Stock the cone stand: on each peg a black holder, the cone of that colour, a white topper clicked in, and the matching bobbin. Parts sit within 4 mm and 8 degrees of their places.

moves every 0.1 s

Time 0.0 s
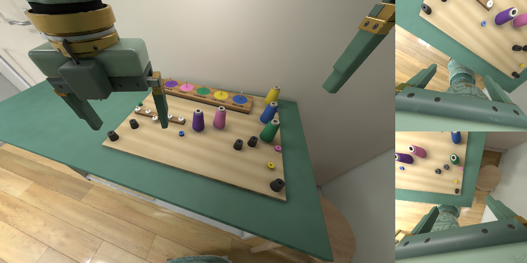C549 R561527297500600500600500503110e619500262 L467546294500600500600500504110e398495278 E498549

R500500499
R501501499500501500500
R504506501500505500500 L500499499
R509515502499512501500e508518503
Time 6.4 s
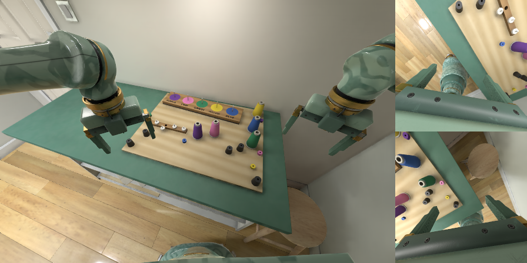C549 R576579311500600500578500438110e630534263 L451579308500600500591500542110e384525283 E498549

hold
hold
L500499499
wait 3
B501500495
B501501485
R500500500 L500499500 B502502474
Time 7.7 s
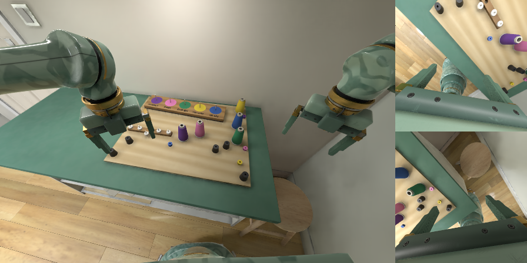C549 R576579311500600500578500438110e630534263 L451579308500600500591500542110e384525283 E498549

B506505432
B507505427
B508505423
B508505422
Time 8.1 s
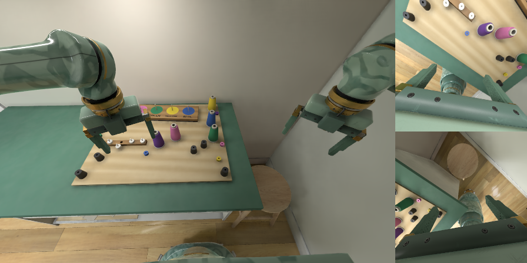C549 R576579311500600500578500438110e630534263 L451579308500600500591500542110e384525283 E498549

B507506421
B507506422
B508505424
B507505428
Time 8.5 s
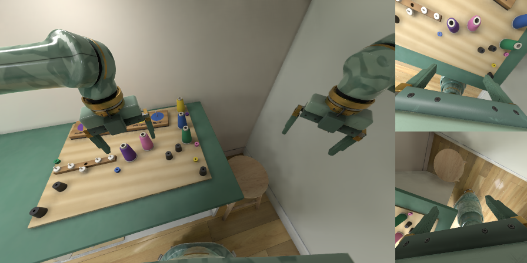C549 R576579311500600500578500438110e630534263 L451579308500600500591500542110e384525283 E498549

B507505432
B506504439
B505503447
B504503456
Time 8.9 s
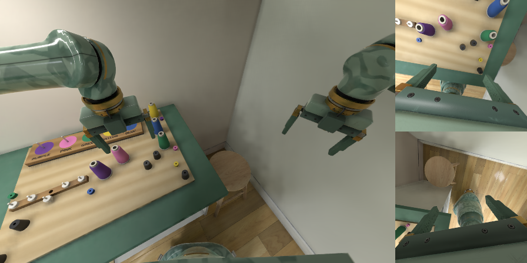C549 R576579311500600500578500438110e631534261 L451579308500600500591500542110e385525286 E498549

B503503465
B502502475
B502501486
hold
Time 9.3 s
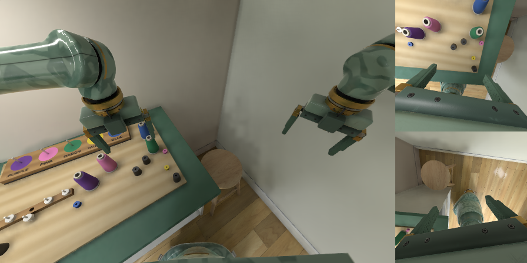C549 R576579311500600500578500438110e630534263 L451579308500600500591500542110e384525283 E498549

hold
hold
hold
hold
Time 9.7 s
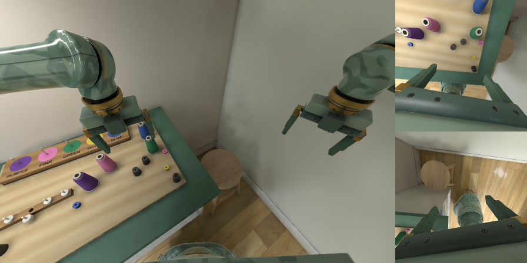C549 R576579311500600500578500438110e630534263 L451579308500600500591500542110e384525283 E498549

hold
E505499
E525495
E557489
E591482
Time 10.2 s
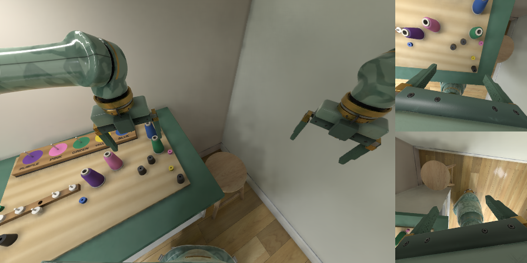C548 R580579306500600500575500434110e632534256 L455579310500600500593500537110e387525289 E501548

E617477
E630475
E627475
E608479
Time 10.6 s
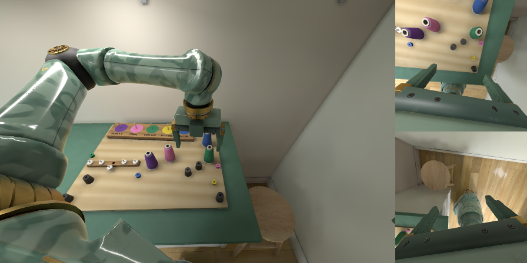C543 R606581258499600500535500406110e627536189 L498581320500600500599500489110e427527333 E529543

E575485
hold
hold
hold
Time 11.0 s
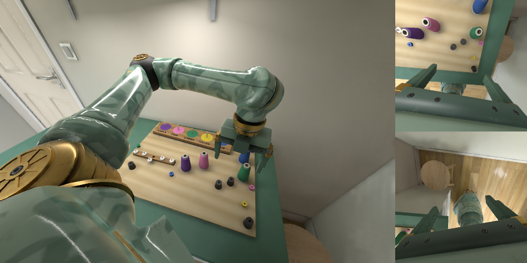C539 R609582221499600500503500400110e607537149 L526582314500600500591500458110e464528350 E548539

hold
hold
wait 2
L502496495500500500460
L505494488500500500460
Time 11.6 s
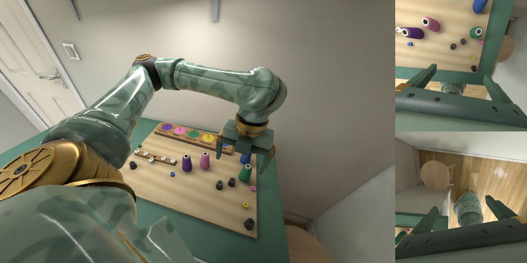C539 R609582220500600500502500400110e607537148 L527582313500600500590500457109e465528350 E548539

L512497477500499500460
L517504467500498500462
L519515464
L518525466500499500500
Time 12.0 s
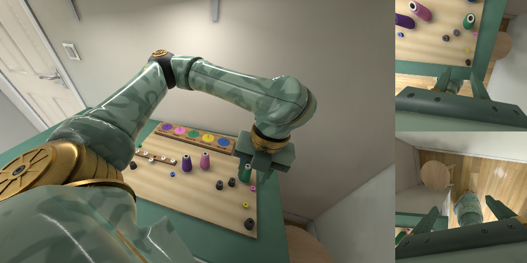C539 R609582220500600500502500400110e607537148 L534584301500600500591500459040e478526347 E548539

L514534473e532522492
L510541480500498499500e524530494
L507546486e517534496
L504547491500499500500e512535496
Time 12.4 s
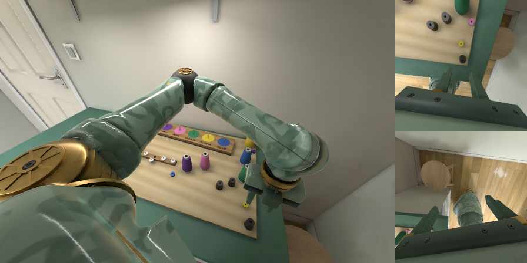C539 R609582220500600500502500400110e607537148 L539601292500600500592500461040e490537344 E548539

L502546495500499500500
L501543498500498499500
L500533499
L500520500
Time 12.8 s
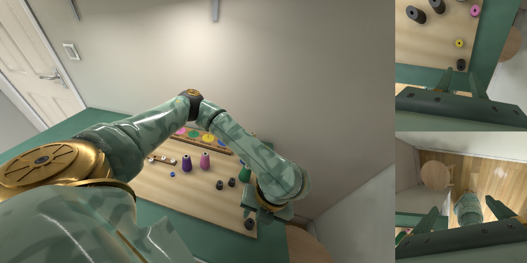C539 R609582220500600500502500400110e607537148 L540617290500600500593500463040e492550342 E548539

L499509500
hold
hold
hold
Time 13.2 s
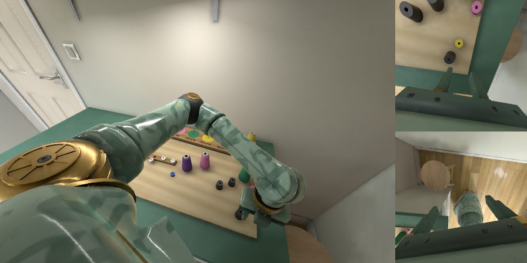C539 R609582220500600500502500400110e607537148 L540621290500600500593500463040e492551342 E548539

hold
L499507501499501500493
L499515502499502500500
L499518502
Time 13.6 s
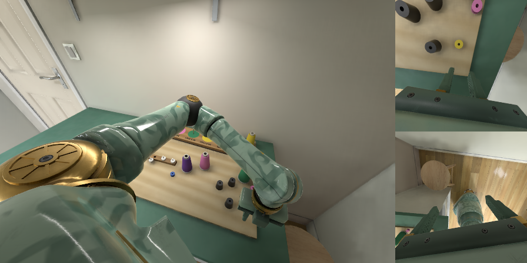C539 R609582220499600500502500400110e607537148 L539624291500600499592500461033e491554342 E548539

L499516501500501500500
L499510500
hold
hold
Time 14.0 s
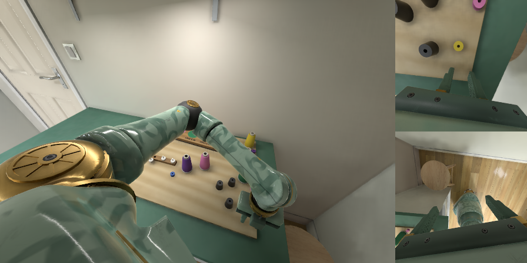C539 R609582220499600500502500400110e607537148 L539629291500600499592500460033e491557341 E548539

hold
L500492500500500500506
L499485501
L495477506
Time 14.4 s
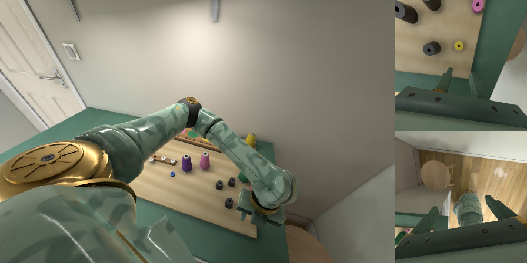C539 R609582220499600500502500400110e607537148 L539625291500600499592500460039e491555342 E548539

L489472512
L483477519500499500500e475486513
L478486525
L476495528
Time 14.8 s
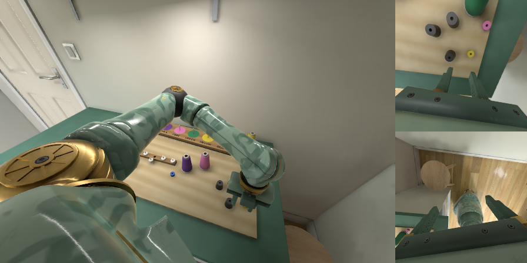C539 R609582220499600500502500400110e607537148 L531616300500600499592499461039e480548347 E548539

L477501527
L485508517
L494512507
L499509502
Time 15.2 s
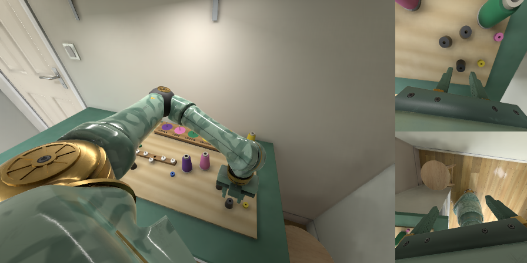C539 R609582220500600500502500400110e607537148 L526619306500600499592499461039e470550350 E548539

hold
hold
hold
hold
L499508499501499500494
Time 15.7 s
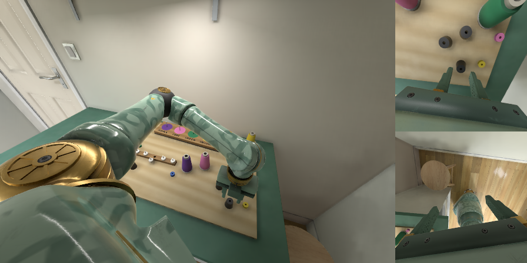C539 R609582220499600500502500400110e607537148 L526620307500600499592500461039e470550350 E548539

L499517498
L499520498
L500518500
L499511500
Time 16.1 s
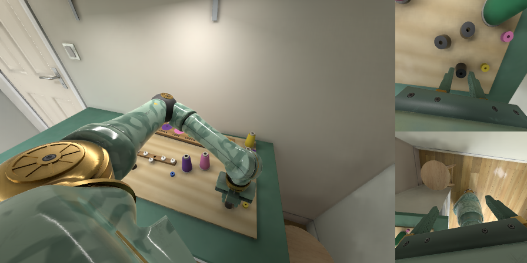C539 R609582220499600500502500400110e607537148 L526628306500600500592500462033e471555349 E548539

hold
hold
hold
hold
L500500500500500500467
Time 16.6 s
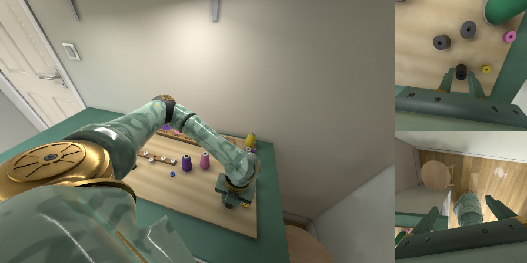C539 R609582220499600500502500400110e607537148 L526628306500600500592500462033e471556349 E548539

hold
hold
hold
L500496500
L500489500
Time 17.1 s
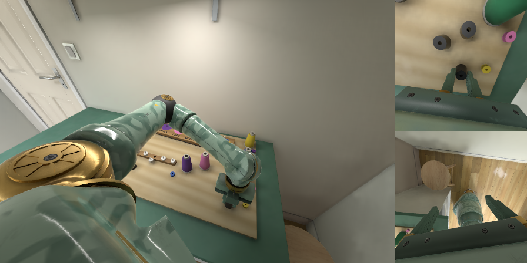C539 R609582220499600500502500400110e607537148 L526628306500600500592500462025e471555349 E548539

L500479504
L500469512
L501466523
L502469533
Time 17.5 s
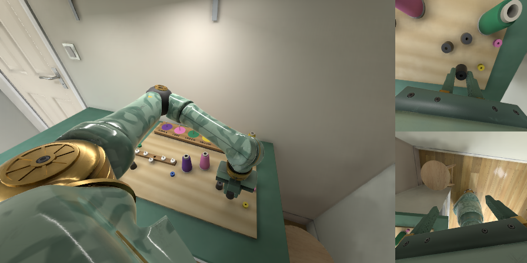C539 R609582220499600500502500400110e607537148 L526616312500600500592500462025e467547350 E548539

L503476541
L504482545
L504487547
L504490548
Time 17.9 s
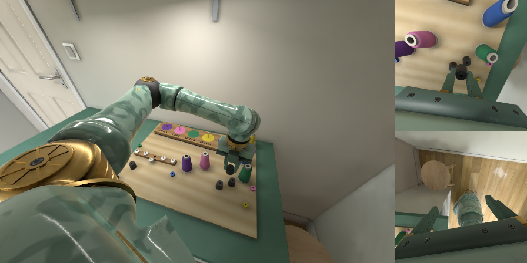C539 R609582220499600500502500400110e607537148 L528608331500600500592500462025e460543351 E548539

L503493548
L503495548
L504497548
L504499549
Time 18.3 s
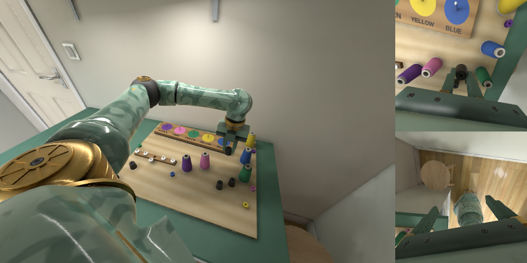C539 R609582220500600500502500400110e607537148 L530606352499600500592501462025e459543351 E548539

L504500549
L504500548
L504502547
L504505545
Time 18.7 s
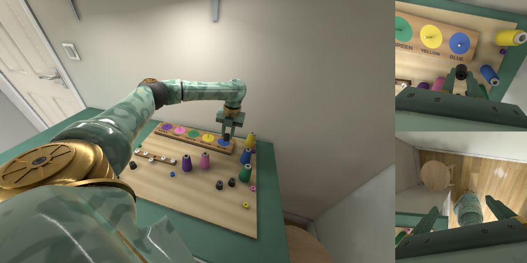C539 R609582220500600500502500400110e607537148 L531606373499600500592501462025e464544351 E548539

L503507535
L502509521
L501510509
L501508503
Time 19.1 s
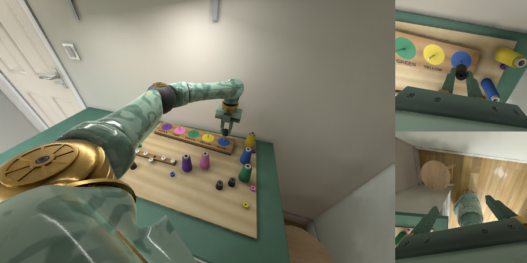C539 R609582220500600500502500400110e607537148 L532610384499600501592501462025e470547350 E548539

L501505500
L500504499
hold
hold
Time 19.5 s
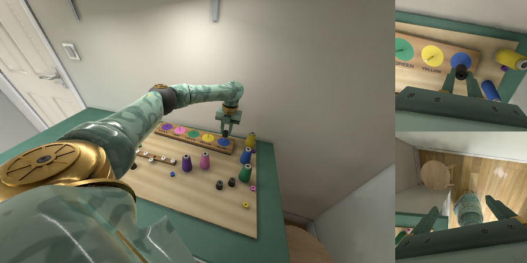C539 R609582220499600500502500400110e607537148 L532612384499600501592501462025e470548350 E548539

hold
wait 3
L499501501
L499503502
L499505501
